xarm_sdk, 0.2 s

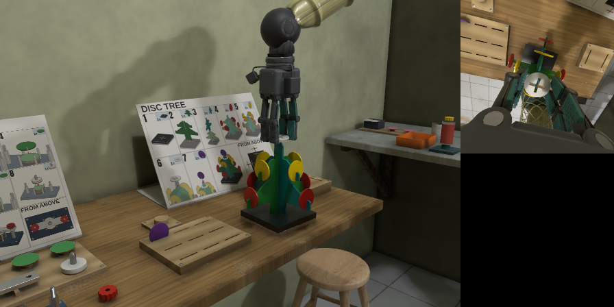R 625 112 219, 0 0 -100, -17 -99 0, 45. Camera 102 863 411, 65 -72 -25, -75 -66 -2
arm.set_servo_cartesian([624.6, 111.8, 218.8, -179.9, 0.0, -9.7])
arm.set_gripper_position(343)

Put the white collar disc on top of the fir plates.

arm.set_servo_cartesian([624.4, 111.1, 216.7, -179.7, 0.2, -9.8])
arm.set_gripper_position(299)
